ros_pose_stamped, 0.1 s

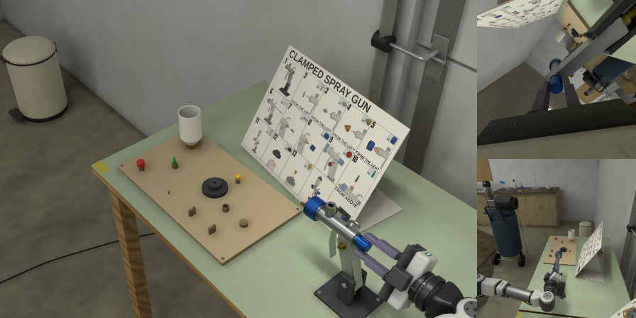R 984 170 167, 26 96 0, -54 15 -83, 26. Base. Camera 228 -56 1030, 63 43 -65, 56 -83 -1
pose: {position: {x: 0.9844, y: 0.1696, z: 0.1668}, orientation: {x: -0.643, y: 0.296, z: 0.117, w: 0.697}}
gripper: {position: 0.0258}
base: {forward: 0.0000, left: 0.0000, turn_left: 0.000}

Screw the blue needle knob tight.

pose: {position: {x: 0.9842, y: 0.1694, z: 0.1663}, orientation: {x: -0.651, y: 0.278, z: 0.096, w: 0.699}}
gripper: {position: 0.0116}
base: {forward: -0.0002, left: 0.0000, turn_left: 0.000}
